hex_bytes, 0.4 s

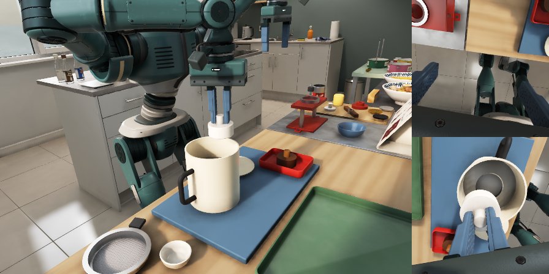R 20 199 571, 0 100 0, -97 0 24, 17. L 226 97 969, 0 100 0, -70 0 -72, 110. Base. Camera 424, -2 39 92, 100 6 0

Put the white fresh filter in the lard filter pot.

8218CE88F804802834EB6800800800800800800000800800800
